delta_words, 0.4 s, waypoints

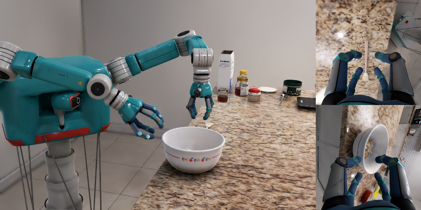R -7 403 1035, 79 62 -1, 43 -56 -71, 48, tips 0 -31 123, 30 0 123, 0 30 123, -30 0 123. L 159 437 1257, 1 100 -1, -87 0 -50, 44, tips 0 29 123, 29 0 123, 0 -29 123, -28 0 122. Camera 536, 0 30 95, 100 0 0

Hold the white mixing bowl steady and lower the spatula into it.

R right 22 down 38 near 1 tipaway 0 close 11t500506500i495500500m500495500r505500500 L right 13 down 55 away 20 cw 1 open 1t500500500i500500500m500500500r501500500
